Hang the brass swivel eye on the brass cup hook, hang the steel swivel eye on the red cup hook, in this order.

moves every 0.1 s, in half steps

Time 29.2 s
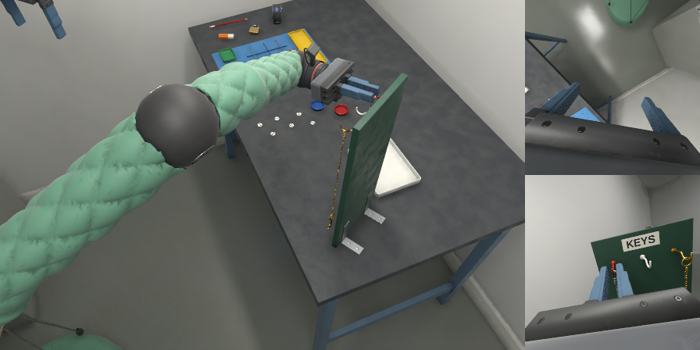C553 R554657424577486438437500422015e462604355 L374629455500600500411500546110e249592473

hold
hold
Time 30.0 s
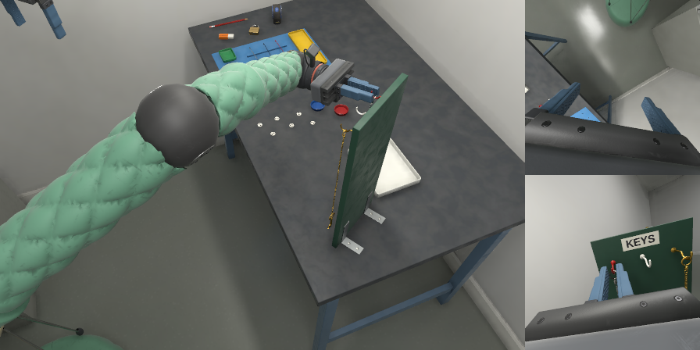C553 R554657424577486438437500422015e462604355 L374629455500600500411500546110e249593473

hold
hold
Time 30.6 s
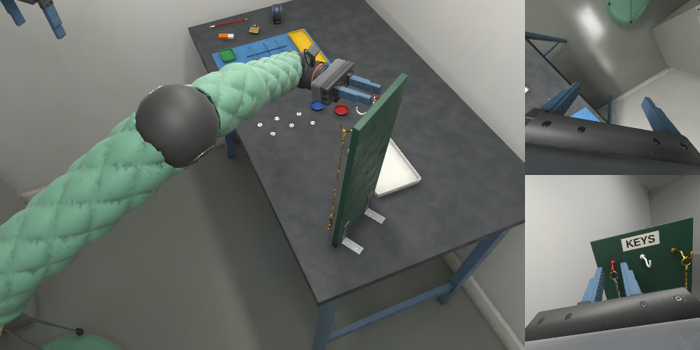C553 R554657424577486438437500422030e462604355 L374629455500600500411500546110e249592473

R494494498
R489494501
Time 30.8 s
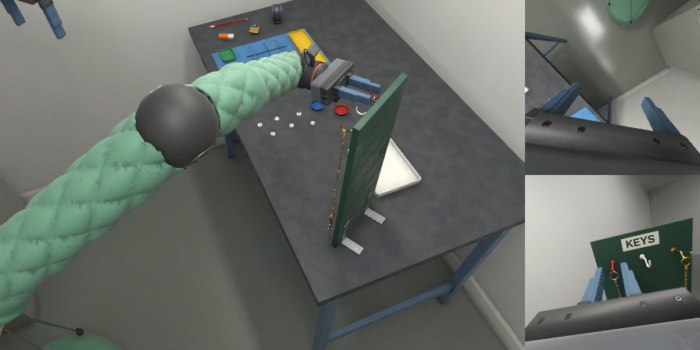C553 R554657424577486438437500422030e462604355 L374629455500600500411500546110e249592473

R481496507501500502500
R469496514506500508500e501518517
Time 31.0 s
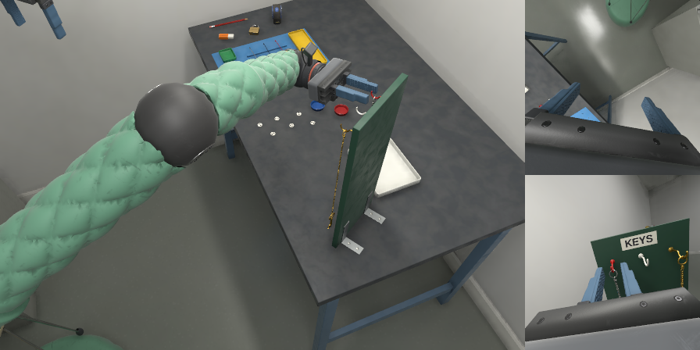C553 R552657425577487438437500422030e462604355 L374629455500600500411500546110e249592473

R457494519511500513500
R446494520517500519500
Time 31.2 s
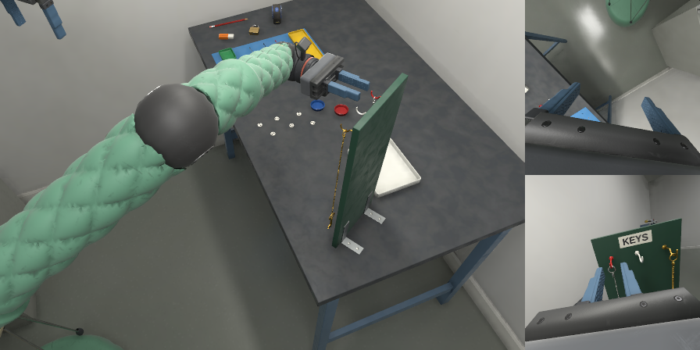C553 R547657428578495437437500422030e462603354 L374629455500600500411500546110e249593473

R440492522520500524500
R442494521520500524500
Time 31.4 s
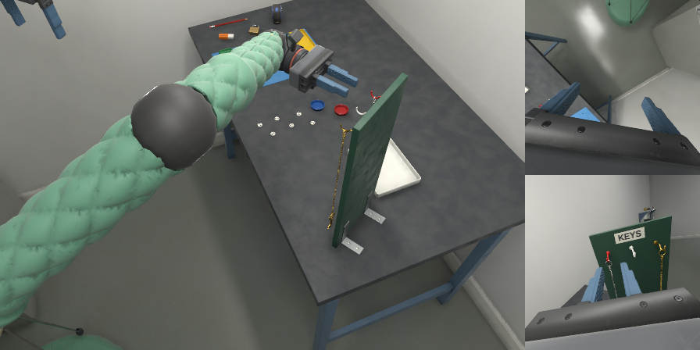C553 R540656430578507438438500422030e462601352 L373629455500600500411500546110e249593473

R451494519517502521500
R463494514512502516500
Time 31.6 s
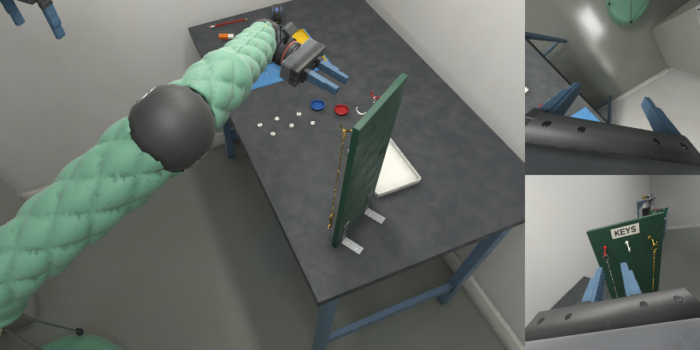C553 R536656432577517438437500422030e462601351 L373628455500600500411500546110e249593473

R475496507507500510500
R487496502
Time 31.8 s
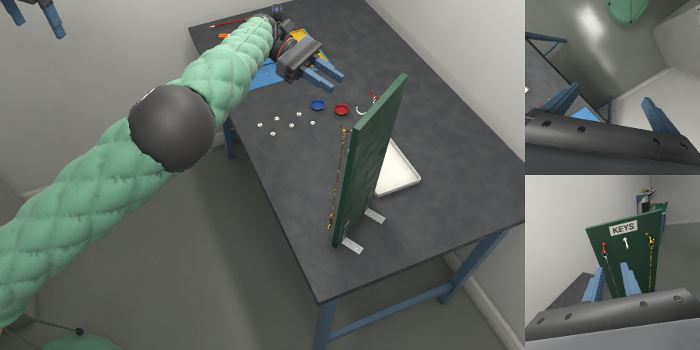C553 R534656433576520438437500422030e462600350 L374629455500600500411500546110e249593473

hold
hold
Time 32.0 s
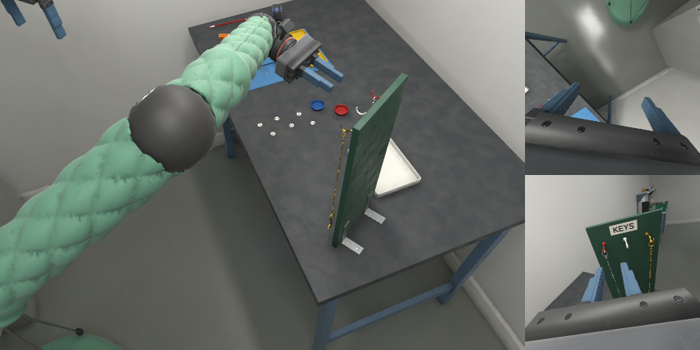C553 R534656433576521439437500422030e462600350 L374629455500600500411500546110e249593473

hold
hold
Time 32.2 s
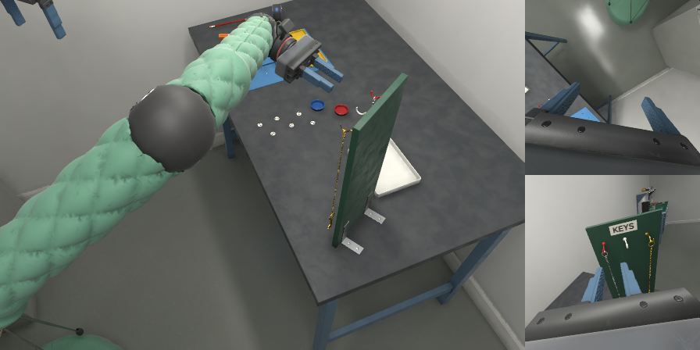C553 R534656433576521439437500422030e462600350 L374629455500600500411500546110e249593473

hold
hold
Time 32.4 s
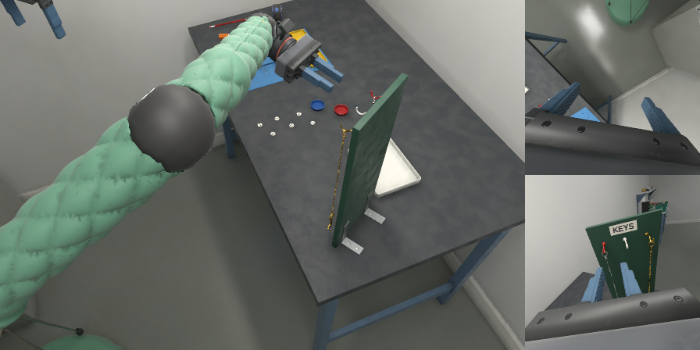C553 R534656433576521439437500422030e462600350 L373629455500600500411500546110e249593473

hold
hold
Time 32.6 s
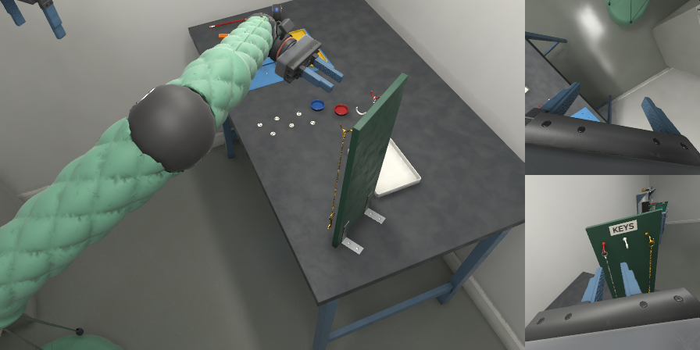C553 R534656433576520439437500422030e462600350 L374629455500600500411500546110e249593473

R497496497502500501500
hold
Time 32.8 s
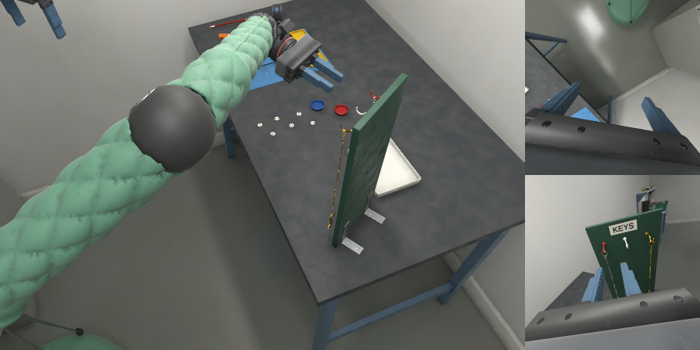C553 R534656433576521439437500422030e462600350 L374629455500600500411500546110e249593473

hold
hold
